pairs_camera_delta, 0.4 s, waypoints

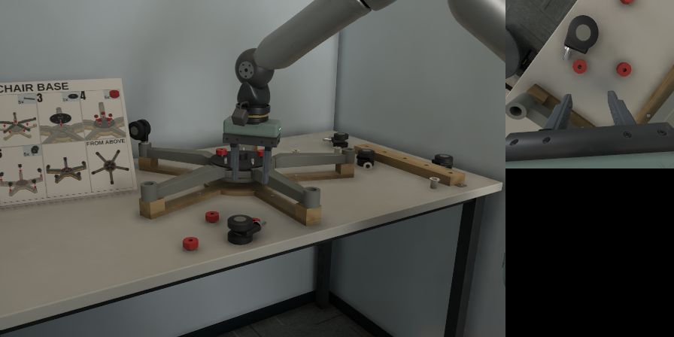R -5 16 1027, -4 95 32, -98 -10 17, 53. Camera 427, 1 -95 -30

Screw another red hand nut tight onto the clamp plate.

position x=+9 y=+12 z=-32 rotation rx=-0.6 ry=-12.7 rz=-6.3
